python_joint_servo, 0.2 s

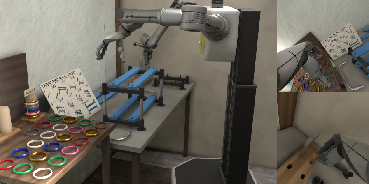R joints 67 88 -118 94 59 -58 141, 469 -735 168, 1 0 -100, -18 -98 -1, 7, tips 16 37 134, 25 60 136, 6 60 135, -11 45 61. L joints 72 90 -67 109 -97 50 -151, 595 320 434, 7 -2 -100, -97 25 -7, 104, tips 9 10 133, 25 -112 135, 6 -113 135, -11 -113 131. Torso joints 740. Base. Camera 356 2009 809, 6 -95 -31, -100 -7 0
right.servo_j([1.171, 1.533, -2.054, 1.632, 1.037, -1.014, 2.468])
right.gripper.move(0.007)
right.move_thumb(0.016, 0.037, 0.134)
right.move_index(0.025, 0.060, 0.136)
right.move_middle(0.006, 0.060, 0.135)
right.move_ring(-0.011, 0.045, 0.061)
left.servo_j([1.265, 1.572, -1.165, 1.909, -1.694, 0.874, -2.642])
left.gripper.move(0.104)
left.move_thumb(0.009, 0.010, 0.133)
left.move_index(0.025, -0.112, 0.135)
left.move_middle(0.006, -0.113, 0.135)
left.move_ring(-0.011, -0.113, 0.131)
torso.move(0.740)
base.move(0.000, 0.000, 0.000)

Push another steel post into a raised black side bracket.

right.servo_j([1.171, 1.532, -2.054, 1.632, 1.039, -1.014, 2.467])
right.gripper.move(0.000)
right.move_thumb(0.016, 0.053, 0.129)
right.move_index(0.023, 0.052, 0.133)
right.move_middle(0.006, 0.053, 0.131)
right.move_ring(-0.011, 0.047, 0.060)
